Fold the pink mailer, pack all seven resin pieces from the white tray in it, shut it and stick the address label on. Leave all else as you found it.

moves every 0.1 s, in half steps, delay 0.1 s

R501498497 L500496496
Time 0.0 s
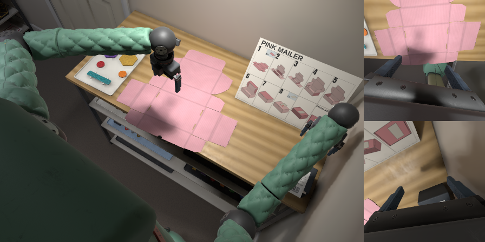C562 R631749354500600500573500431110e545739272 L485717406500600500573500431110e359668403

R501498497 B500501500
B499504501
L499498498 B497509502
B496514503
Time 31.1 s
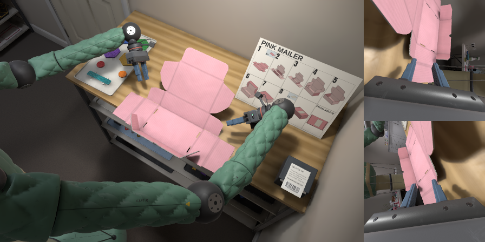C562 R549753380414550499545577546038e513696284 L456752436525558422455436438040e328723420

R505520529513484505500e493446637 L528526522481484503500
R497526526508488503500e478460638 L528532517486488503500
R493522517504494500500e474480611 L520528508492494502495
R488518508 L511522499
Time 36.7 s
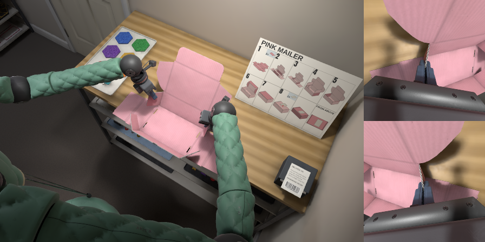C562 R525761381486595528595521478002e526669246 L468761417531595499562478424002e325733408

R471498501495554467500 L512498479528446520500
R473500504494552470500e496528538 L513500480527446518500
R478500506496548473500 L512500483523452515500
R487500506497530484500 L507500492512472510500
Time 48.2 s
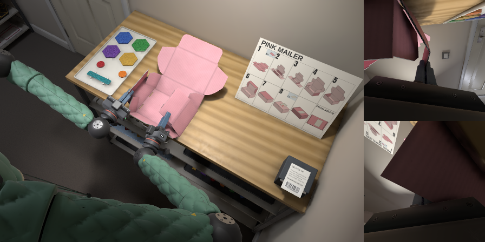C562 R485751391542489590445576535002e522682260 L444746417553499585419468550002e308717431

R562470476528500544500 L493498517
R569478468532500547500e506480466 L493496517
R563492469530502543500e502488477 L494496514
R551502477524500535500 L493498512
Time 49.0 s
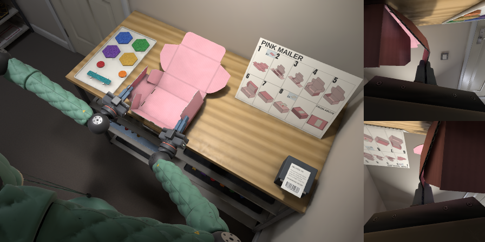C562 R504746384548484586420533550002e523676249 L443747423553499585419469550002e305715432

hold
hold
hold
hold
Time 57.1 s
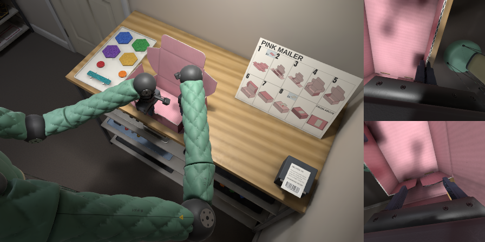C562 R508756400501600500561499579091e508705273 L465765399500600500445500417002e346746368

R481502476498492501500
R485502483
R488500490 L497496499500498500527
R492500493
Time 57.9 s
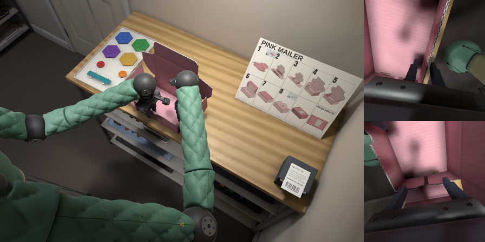C562 R505757394500600500555500584090e509705268 L465765399500600500445500416029e346746368

L497486499
L496470500
L491450500499496498500
L482438500500490496505
L459436498501476493500e488506495
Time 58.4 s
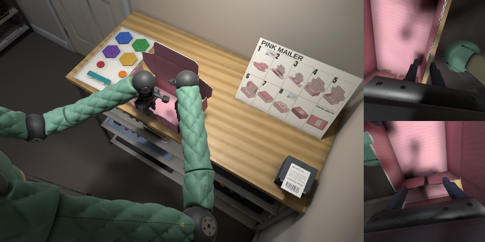C562 R505757394500600500555500584090e509705268 L464760399501600500446500416029e347745369

L436444496504462489508e452512517
L415458504504450485500e428522508
L403468516503442483504
L400480529502438481500
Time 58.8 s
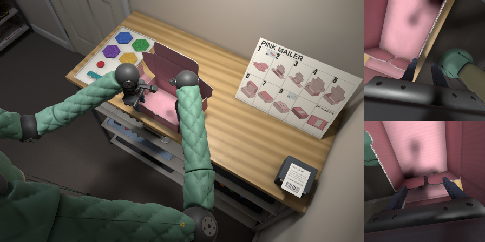C562 R505757394500600500555500584091e509704268 L452748399509600504470506405037e337749369

L401488544504436480503
L405494551504436480500
R498502501 L406496557504436480504
L422500563505438482500
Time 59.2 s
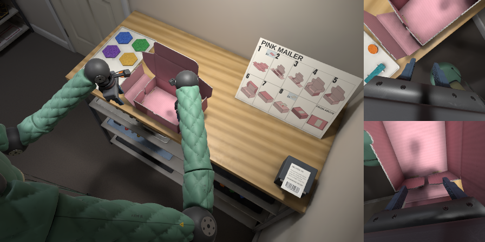C562 R505757394500600500555500584090e509704268 L432745407520597512517508402044e321756357

L439504572505436482504
L470510584505436482500
L500512591505440482500
L524514599506446484500
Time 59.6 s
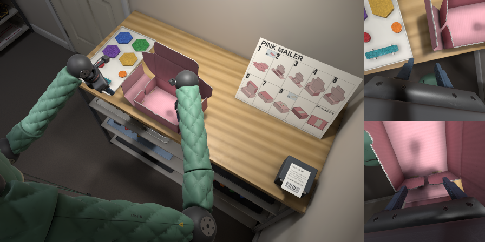C562 R505757394500600500555500584090e509705268 L420746422525594524559505420052e316758347

L539512599505458487500
L553506594503472492500
L557502584503486496504e546476584
L544500563e522480585
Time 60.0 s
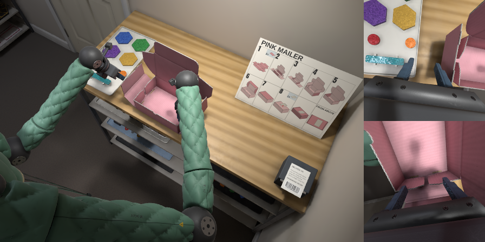C562 R505757394500600500555500584090e509705268 L428749443524591534582500443052e329755349

L526500545e517484558
L514498520499500498500e518490527
hold
hold
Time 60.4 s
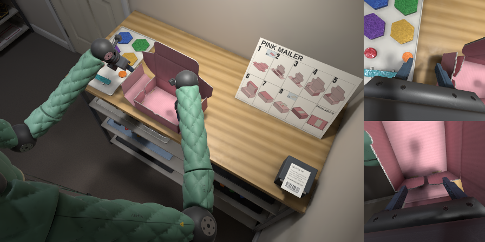C562 R505757394501600500555500584090e509705268 L435749453523591535583500445056e332752361

hold
L498498501
L498498501500500500503
hold
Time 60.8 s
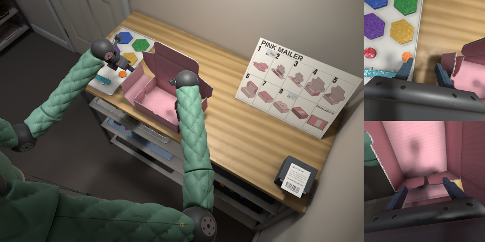C562 R505757394501600500555500584090e509705268 L435749453524591535583500445056e332752361

hold
L505496496502500499494
L514494488
L528490480
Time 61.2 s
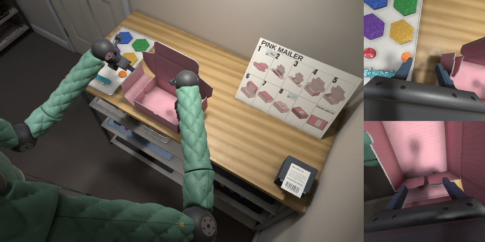C562 R505757394501600500555500584090e509705268 L436749452524590536583500445059e332752361

L540486472
L547486468e520486528
L548488466e514486538
L546492466
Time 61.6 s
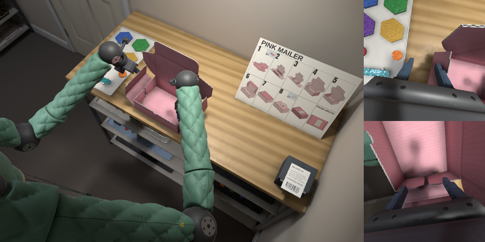C562 R505757394500600500555500584090e509705268 L445747446524590536583500445053e336751361

L548498466
L546500466e526488516
L541504469e512486534
L532512475e511490523
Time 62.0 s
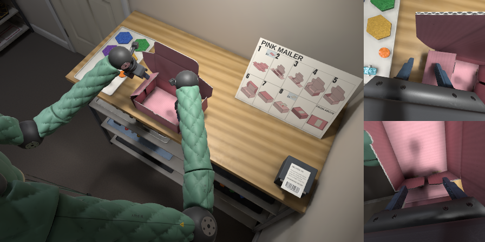C562 R505757394500600500555500584090e509705268 L455747439524590536583500445053e340749363

L524518481
L518528487
L509534491
L502536495
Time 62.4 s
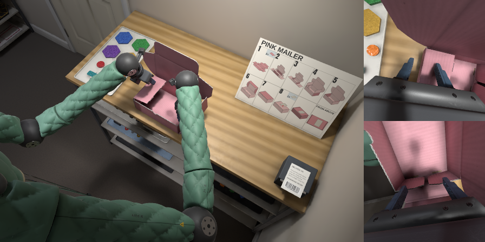C562 R505757394501600500555500584090e509705268 L461752435524590536583500445053e341748365

L499538498498502501497
L499542498
L501542497500500500494
L502542495
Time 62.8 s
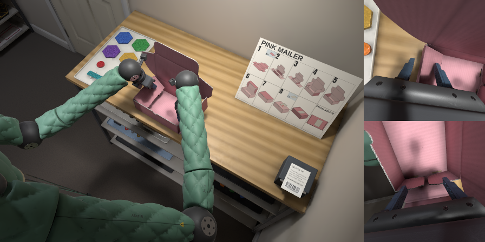C562 R505757394501600500555500584090e509705268 L462761435524591535583500444046e340749363

L503538496
L503536496
L501530497500500500489
L497518499
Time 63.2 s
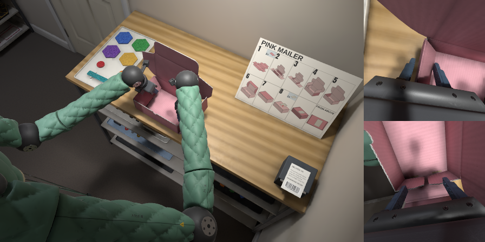C562 R505757394501600500555500584090e509705268 L463769434524591535583500445037e339750361

L492510502500500500488
L489504505
L489502505500502500490
L487500506501500502490
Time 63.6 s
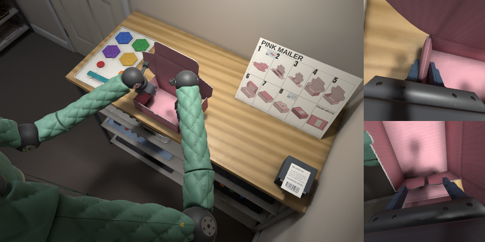C562 R505757394501600500555500584090e509705268 L462771435524590535583500445021e338750361

L489498505500500500490
L489498505500500500493
hold
L492496502
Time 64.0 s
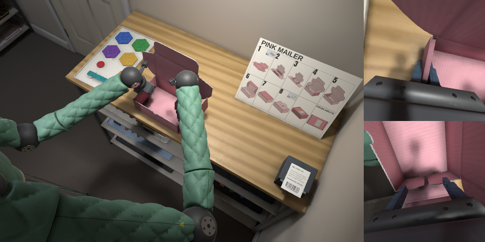C562 R505757394500600500555500584090e509705268 L461771435524590535583500444012e337751361

L494496501500500500494
hold
hold
hold
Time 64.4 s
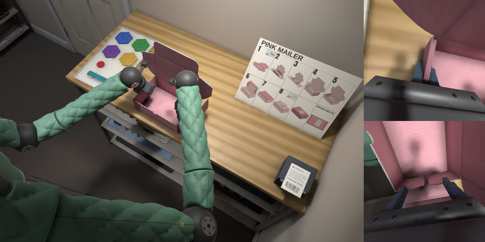C562 R504757394500600500555500584090e509705268 L461771436524590535583500444009e337751361

hold
L496496500500500500500
hold
hold
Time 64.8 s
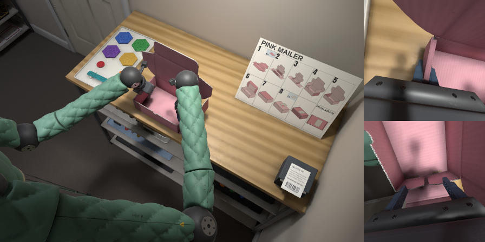C562 R504757394500600500555500584090e509705268 L461771436524590536583500444009e337751361

hold
L497500499
L498504501
L497512499
